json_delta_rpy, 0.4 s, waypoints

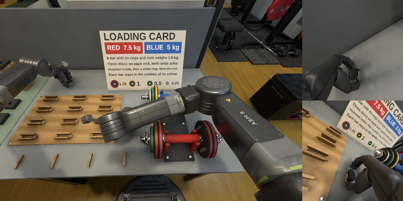R 376 91 817, 0 0 -100, 98 -21 0, 44, tips 16 16 124, 24 75 125, 7 76 125, -10 40 61, -21 39 55. L 660 471 818, 0 1 -100, -98 -19 0, 44, tips 15 -16 124, 24 -75 125, 6 -75 125, -10 -40 62, -21 -39 56. Base. Head -2 47. Camera 115 1 1323, 61 -2 -79, -3 -100 1

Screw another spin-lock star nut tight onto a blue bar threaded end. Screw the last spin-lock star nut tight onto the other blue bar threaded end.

{"right": {"position": {"x": 1.5, "y": -6.3, "z": 42.7}, "rotation": {"roll": 4.4, "pitch": 1.6, "yaw": -1.9}, "grip": 0.30, "thumb": {"thumb_x": 1.8, "thumb_y": 23.9, "thumb_z": -5.0}, "index": {"index_x": -1.5, "index_y": -12.3, "index_z": -2.1}, "middle": {"middle_x": -0.3, "middle_y": -12.5, "middle_z": -3.1}, "ring": {"ring_x": 0.0, "ring_y": 1.0, "ring_z": -3.0}, "little": {"little_x": -0.4, "little_y": 1.1, "little_z": -3.1}}, "left": {"position": {"x": -11.6, "y": -21.5, "z": 26.9}, "rotation": {"roll": -4.9, "pitch": 3.7, "yaw": 3.9}, "grip": 0.30, "thumb": {"thumb_x": 1.9, "thumb_y": -23.4, "thumb_z": -5.1}, "index": {"index_x": -1.3, "index_y": 12.2, "index_z": -2.2}, "middle": {"middle_x": -0.9, "middle_y": 12.2, "middle_z": -3.2}, "ring": {"ring_x": 0.1, "ring_y": -1.0, "ring_z": -4.5}, "little": {"little_x": 0.1, "little_y": -0.5, "little_z": -3.4}}, "base": {"forward": 0.1, "left": 0.0, "turn_left": 0.0}}
